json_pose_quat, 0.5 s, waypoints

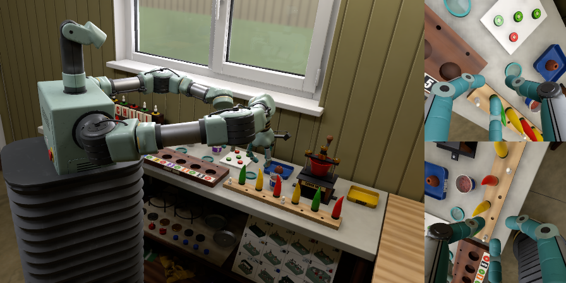R 649 -201 196, 25 8 -97, -93 -27 -26, 34, tips 0 -25 146, 22 13 147, -21 12 146. L 653 26 155, 31 9 -95, 91 26 32, 34, tips 0 25 147, 22 -12 146, -22 -12 146. Base. Camera -169 -1094 809, 49 76 -42, 85 -52 7
{"right": {"position": [0.649, -0.201, 0.196], "rotation": [0.108, -0.792, 0.596, -0.076], "gripper": 0.034, "thumb": [0.000, -0.025, 0.146], "index": [0.022, 0.013, 0.147], "middle": [-0.021, 0.012, 0.146]}, "left": {"position": [0.653, 0.026, 0.155], "rotation": [0.099, 0.594, 0.788, 0.129], "gripper": 0.034, "thumb": [0.000, 0.025, 0.147], "index": [0.022, -0.012, 0.146], "middle": [-0.022, -0.012, 0.146]}, "base": [0.000, 0.000, 0.000]}

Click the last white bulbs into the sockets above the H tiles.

{"right": {"position": [0.650, -0.199, 0.196], "rotation": [0.107, -0.792, 0.596, -0.078], "thumb": [0.000, -0.024, 0.146], "middle": [-0.021, 0.012, 0.147]}, "left": {"position": [0.652, 0.029, 0.155], "rotation": [0.100, 0.594, 0.788, 0.128], "thumb": [0.000, 0.025, 0.146]}, "base": [0.000, -0.020, -0.019]}
